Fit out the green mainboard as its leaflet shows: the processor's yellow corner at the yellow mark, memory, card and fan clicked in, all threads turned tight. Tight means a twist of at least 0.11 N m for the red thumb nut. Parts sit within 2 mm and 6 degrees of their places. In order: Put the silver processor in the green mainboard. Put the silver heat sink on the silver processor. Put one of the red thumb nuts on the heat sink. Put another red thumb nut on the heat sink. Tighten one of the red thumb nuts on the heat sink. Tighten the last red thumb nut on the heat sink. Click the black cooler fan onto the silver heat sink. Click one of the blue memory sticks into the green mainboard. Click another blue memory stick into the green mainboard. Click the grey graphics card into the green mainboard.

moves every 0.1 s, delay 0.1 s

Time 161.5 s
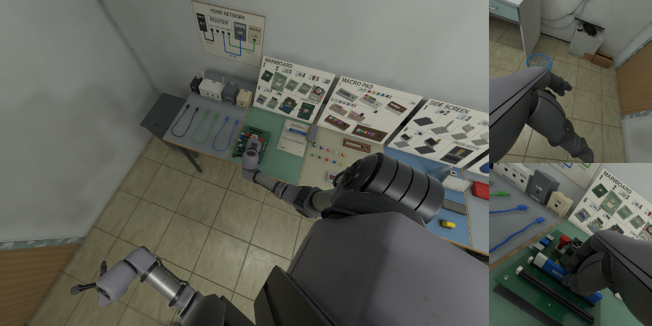C569 R512717355496598522526480594000t515542623i521557626m505556624r488543556l472540551e564651266 L376676202430564531503459591096t515512623i526395624m505394625r484394622l460398603e482650176

R502508498
R502505498
R502504498
hold
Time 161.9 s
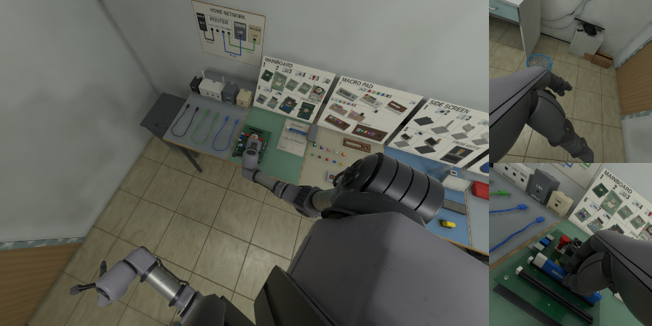C569 R512717356496598521526481595000t515542623i521557626m505556624r488543556l472540551e563651266 L376676201430565531503459591096t515512623i526395624m505394625r484394622l460398603e482650176

hold
R502502499
R501499500
R501499500
hold
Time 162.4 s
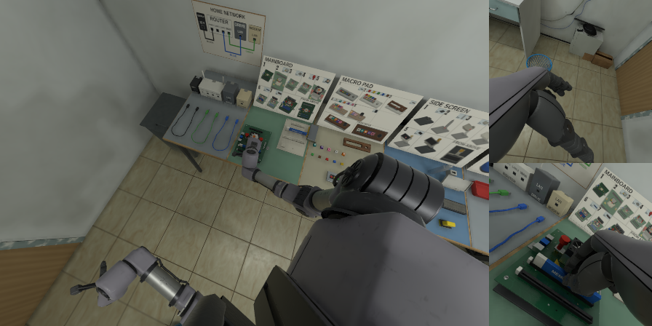C569 R513717356496598520526482595000t515541623i521557626m505556624r488543556l472540551e563651267 L376676201430565531503459591096t515512623i526395624m505394625r484394622l460398603e482650176

hold
R501500500t503525488i499485494m500488494
Rt500501500i500499500m500499500
R501501500t500499500i500501500m500501500
R501501500
R501499500t500501499i500501499m500501499
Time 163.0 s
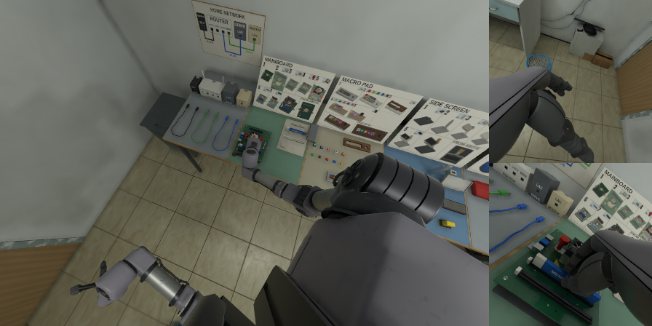C569 R513717356497598520526482595005t515538624i521559626m505557625r488543556l472540551e563651267 L376676201430565531503459591096t515512623i526395624m505394625r484394622l460398603e482650176

R501496500t500500499i500501500m500501500
R500491500i500502500m500502500
R500488500m500501500
R500488500
